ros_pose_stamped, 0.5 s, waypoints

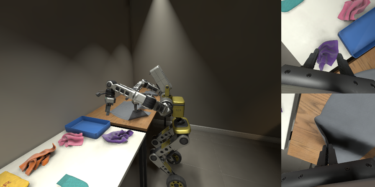R 354 89 913, 0 1 -100, 49 -87 -1, 4. L 485 432 1053, 22 14 -97, 54 -84 0, 53. Base. Camera 83 1158 1430, 19 -94 -29, -98 -19 -3
right_pose: {position: {x: 0.3539, y: 0.0889, z: 0.9133}, orientation: {x: -0.968, y: -0.252, z: 0.001, w: 0.005}}
right_gripper: {position: 0.0042}
left_pose: {position: {x: 0.4846, y: 0.4319, z: 1.0525}, orientation: {x: -0.951, y: -0.281, z: -0.124, w: 0.037}}
left_gripper: {position: 0.0529}
base: {forward: 0.0000, left: 0.0000, turn_left: 0.000}

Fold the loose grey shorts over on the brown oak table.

right_pose: {position: {x: 0.3536, y: 0.0878, z: 0.9135}, orientation: {x: -0.968, y: -0.252, z: 0.001, w: 0.005}}
right_gripper: {position: 0.0060}
left_pose: {position: {x: 0.4851, y: 0.4308, z: 1.0529}, orientation: {x: -0.951, y: -0.281, z: -0.125, w: 0.037}}
base: {forward: 0.0000, left: 0.0000, turn_left: -0.265}
